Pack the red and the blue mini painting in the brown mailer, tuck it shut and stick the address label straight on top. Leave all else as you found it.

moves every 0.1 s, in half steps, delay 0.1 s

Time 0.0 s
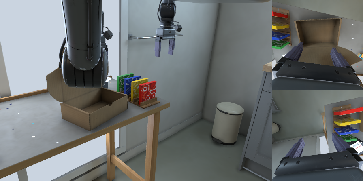C521 R539551514500600500426500433094e602454489 L460555449500600500426500433094e472530364

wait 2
Le485498499
Le477496501
hold
Le487498500
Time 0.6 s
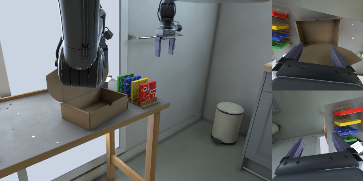C521 R539551514500600500426500433094e602454489 L460555449500600500426500433094e469529364

hold
hold
hold
B499498502
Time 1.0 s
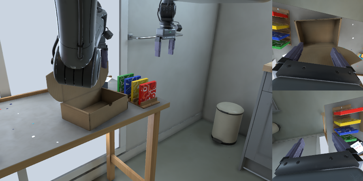C521 R539551514500600500426500433094e602454489 L460555449500600500426500433094e468529364

B495490511
B488477525
B482464539
B478455548
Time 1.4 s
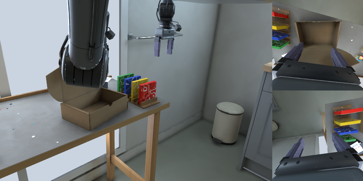C521 R538551516500600500430500428094e603454496 L463555446500600500431500428094e478529362

B476452551
B477454549
B481461542
B487473530
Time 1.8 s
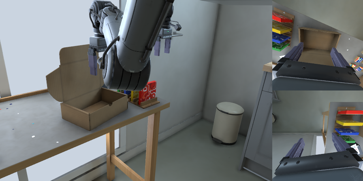C521 R537551522500600500442500419094e603454512 L474555441500600500442500419094e500529361

B494487515
hold
hold
hold
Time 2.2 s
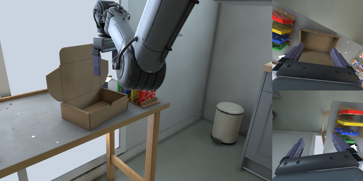C521 R536551523500600500444500417094e603454514 L474555440500600500444500417094e503529361

hold
hold
hold
R500506500e500506500 L500506500e500506500
R500520500e500520500 L500520500e500520500
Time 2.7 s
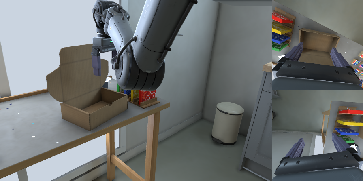C521 R536551523500600500444500417094e603454514 L474555440500600500444500417094e503530361

R500538500e500536500 L500538500e501536498
R500548500e498544499 L501548498e501542498
R500548500e498544499 L500548500e501542498
R500544500e500542500 L500544500e503542499
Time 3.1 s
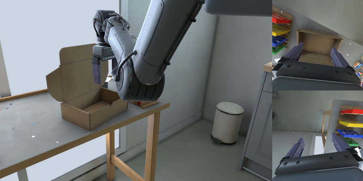C521 R536561523500600500444500417094e602463514 L474565440500600500444500417094e503538360

R500540500e500540500 L500540500e500542500
R500528500e503536499 L500528500e496540502
R500510500
hold
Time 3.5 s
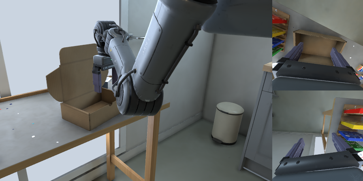C521 R536567523500600500444500417094e603470514 L474571440500600500444500417094e503546361

hold
hold
hold
R490502478500482504460 L499506506510518511460
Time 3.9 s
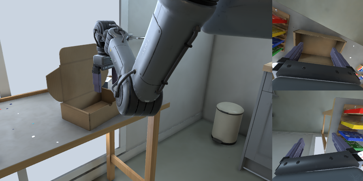C521 R536567523500600500444500417094e603470514 L474571440500600500444500417094e503546361

R480504452496460510460 L496510514518538523460
R472506428496440514460 L493514515526554533460
R462504410498424518500 L490514520531566541500
R458502398497416520500 L490512520529570549460
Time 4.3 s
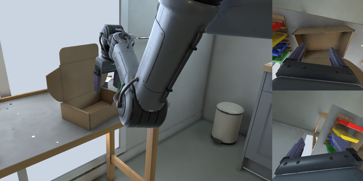C521 R530568508491600496485495401079e604471514 L473574444481596522417496445066e506550349

R460500395497414520473e485500502 L488510519523568554464
R461496396500414519500e473494502 L485506517518566558500
R465496398500418519500 L484502514516566562500
R475498416500434514500 L484500511511562566500
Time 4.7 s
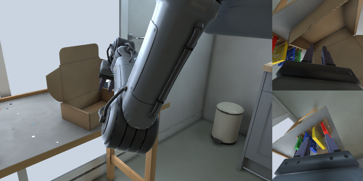C521 R521568485482598487549497413052e598471515 L470575448461577551409461489030e492549331

R486498439501452510500 L482500506506558570500e361418462
R493498470499474506500 L476498501499554573500e389420489
L476494497496548575500e420432507
R502500501500500500500 L473488495492544577500e445448513
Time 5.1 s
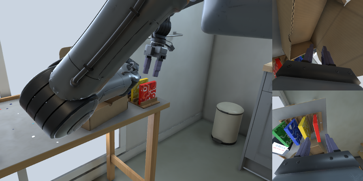C521 R519567476481597482567500426052e596471515 L466574449451551570445419521030e467532327

L470486491487540581500e463460514
L471482486481534583500
L472478485477530582500
L470474484473528580500
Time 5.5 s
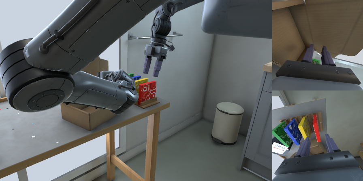C521 R520567477481597482567500426052e596471515 L460570446446529579510409540030e460524329

L464472478468526581500
L462468474462522580500e467454493
L463464472457520577500e464444489
L460462470452520574500e462432478
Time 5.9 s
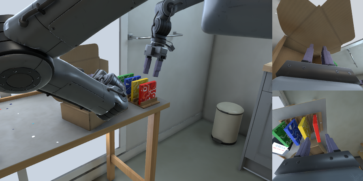C521 R520567477481597482567500426052e596471515 L452563440447519583565447554030e453514327

L457462466446520568500e461424464
L457460466438522561500e468420442
L459460467434524553500e472406435
L465464473437526541500
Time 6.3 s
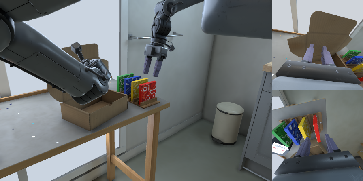C521 R520567476481597482567500426052e596471515 L443554433449532580586509551030e445495317

L469472478441524527500
L472476480445524520500
L476482482447524514500
L479486485448524508500e490420524
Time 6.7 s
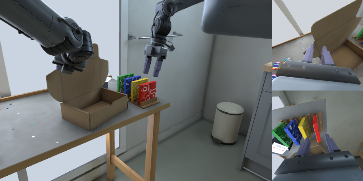C521 R519567476481597482567500426052e596471515 L436548429456556570588541523030e442477312

L476486485448526503500e490416543
L472490487438532497500e495426561
L471492489426540489500e499432584
L474492493424542478500
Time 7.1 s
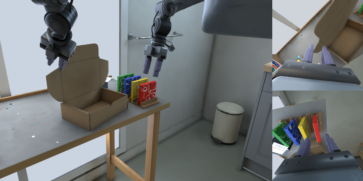C521 R519567476481597482567500426052e596471515 L430546426472584547589541480030e441460324

L478494498429540470500
L485498502440536467500
L491502506454528471500
L497502505473516483500
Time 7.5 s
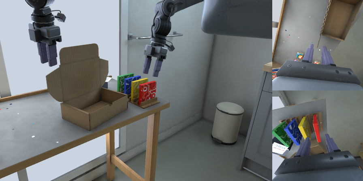C521 R519567477481597483567500426052e596471515 L426545426500600509584505446030e446453352

hold
hold
hold
L501502503500500500500
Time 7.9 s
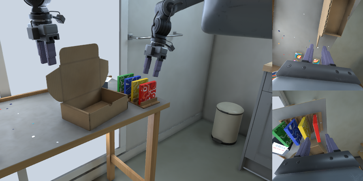C521 R519567476481597482567500426052e596471515 L426545426503600505583500444030e448453356

hold
R498508499500500500496 L500500500
R494524494502502501500
R491540492
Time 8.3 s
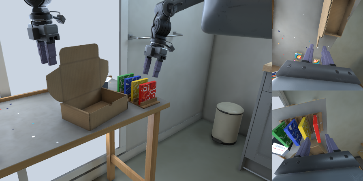C521 R519570476481597483567500426052e594472515 L426545426503600505583500444030e448453356

R490544489502502501500
R491542492502502501496
R491542492
R493534496499500502496
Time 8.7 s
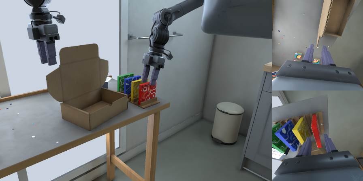C521 R517579474480597484566501425044e589477514 L426545426503600505583500444030e448453356

R497518498
R500504500500500500496
hold
R500500500500500500496
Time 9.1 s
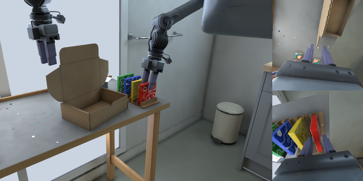C521 R516582474480597484566501425036e589478514 L426545426503600505583500444030e448453356

hold
R500500500500500500496
hold
R500500500500500500496
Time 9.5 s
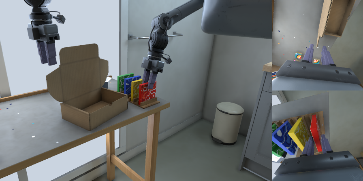C521 R516582474480597484566501425028e589479514 L426545426503600505583500444030e448453356

hold
R500500500500500500496
hold
R500500500500500500496
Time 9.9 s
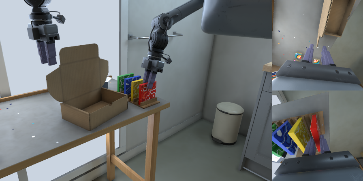C521 R516582474480597484566501425020e589479514 L426545426503600505583500444030e448453356

hold
R500492500500500500496e497488501
R500466500
R496438500
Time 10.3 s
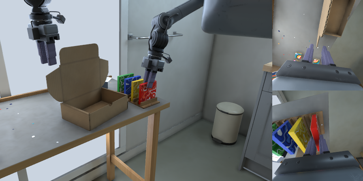C521 R516578474480597484566501425016e589476514 L426545426503600505583500444030e448452356

R491422492
R482412484
R470404476498502499500
R456416468494510499500e461464494
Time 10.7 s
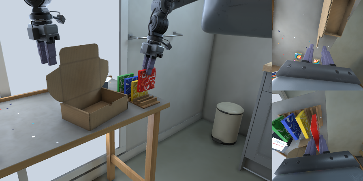C521 R512559471480597484566501424016e589468514 L426545426503600505583500444030e448452356

R437456461482530498500e450484493
R422494458471548498500e453510496
R421512460466554498500e459528498
R419520463467556500500e461536494
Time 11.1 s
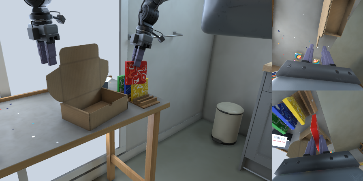C521 R497554462475593473539484409016e578469513 L426544426503600505583500444030e448452356

R422526463467556500500
R421522465465556499500
R421524465466556498500
R421524465468556499500
